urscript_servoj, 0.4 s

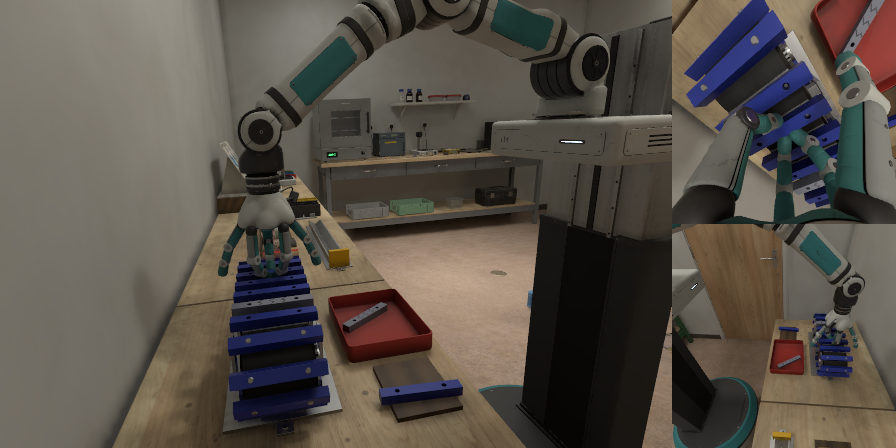R joints -4 63 66 0 51 -83, 733 50 151, 0 -1 -100, 4 100 -1, 14, tips 0 -16 145, 89 -29 145, 8 12 146, -8 12 146, -89 -29 146. Torso joints 816. Base. Camera 763 703 407, -23 -94 -26, -97 25 -4
servoj([-0.0751, 1.1044, 1.1438, -0.0056, 0.8901, -1.4522])
rq_move(232)
set_thumb([0.000, -0.016, 0.145])
set_index([0.089, -0.029, 0.145])
set_middle([0.008, 0.012, 0.146])
set_ring([-0.008, 0.012, 0.146])
set_little([-0.089, -0.029, 0.146])
set_torso([0.816])
set_base([0.000, 0.000, 0.0000])

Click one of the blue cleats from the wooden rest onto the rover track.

servoj([-0.0749, 1.0975, 1.1449, -0.0043, 0.8957, -1.4534])
rq_move(227)
set_thumb([0.000, -0.018, 0.146])
set_middle([0.010, 0.013, 0.146])
set_ring([-0.010, 0.013, 0.145])
set_little([-0.089, -0.029, 0.145])
set_base([0.000, 0.000, -0.0001])
